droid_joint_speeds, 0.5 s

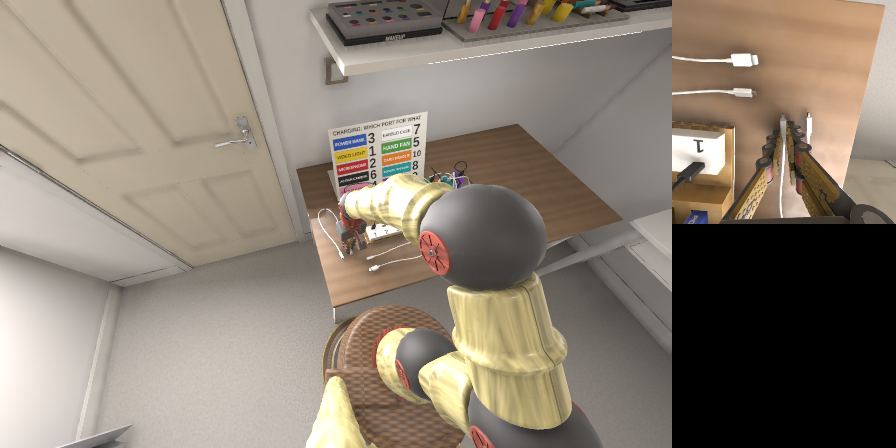R joints -21 -17 64 97 0 37 -4, 410 144 21, 0 0 -100, -41 91 0, 7. Torso joints 120. Base. Camera 42 193 816, 51 0 -86, 1 -100 0

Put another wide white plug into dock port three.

[0.01, -0.15, -0.10, 0.09, 0.01, 0.09, -0.14, 1.00, 0.000, 0.000, 0.000, 0.000]
